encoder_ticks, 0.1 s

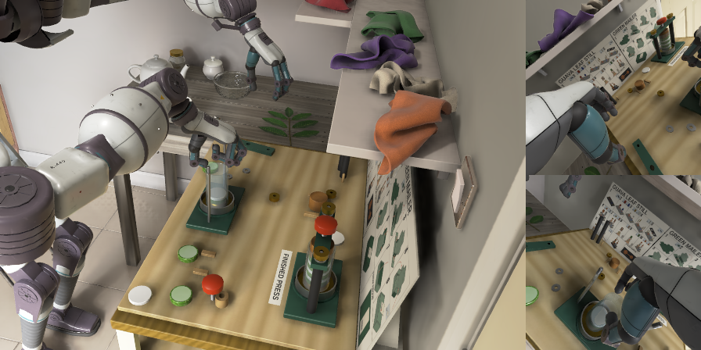R joints 101 36 -86 124 42 -80 73, 623 35 146, 1 1 -100, 95 30 2, 27, tips 24 25 134, 25 89 136, 8 56 79. L joints 97 77 -69 120 70 -60 28, 667 343 231, 2 0 -100, -95 31 -2, 63, tips 21 -16 153, 34 -100 155, 9 -99 155. Torso joints 451. Base. Camera 936 -907 841, -16 80 -58, 97 24 6
3203,2454,1068,3464,2522,1132,2879,27,24,25,134,25,89,136,8,56,79,3154,2919,1262,3409,2849,1366,2365,63,21,-16,153,34,-100,155,9,-99,155,451,0,0,2048

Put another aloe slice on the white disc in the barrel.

3203,2454,1068,3463,2522,1132,2879,33,24,22,136,24,94,137,8,56,86,3154,2919,1262,3409,2849,1366,2365,63,21,-17,153,33,-100,155,9,-99,155,451,0,0,2048
